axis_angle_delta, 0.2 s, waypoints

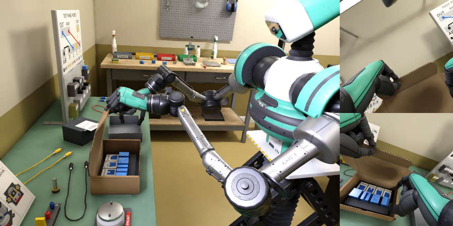R 511 -191 172, 13 30 -94, 98 -20 7, 30, tips 15 15 124, 15 78 125, 7 43 74, -10 40 66, -22 39 59. L 581 -86 261, 73 -23 -64, -65 3 -76, 0, tips 15 -41 123, 17 -52 126, 6 -45 62, -10 -42 56, -22 -41 51. Base. Camera 512 679 570, -15 -91 -38, -99 14 6

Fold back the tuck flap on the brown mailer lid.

right position: 0.2 -0.1 -0.1; rotation: 0.33 0.94 -0.02 0.2; thumb: 0.0 -0.1 0.1; index: 0.0 0.0 0.0; middle: 0.0 0.0 -0.1; ring: 0.0 0.0 0.0; little: 0.0 0.0 0.0
left position: 0.0 -0.2 -1.4; rotation: 0.10 -0.99 0.00 2.4; thumb: 0.4 -3.1 -1.7; index: 0.8 3.4 -2.1; middle: 0.0 0.1 0.1; ring: 0.0 -0.1 0.0; little: 0.0 0.0 0.0
base: 0.0 0.0 0.0
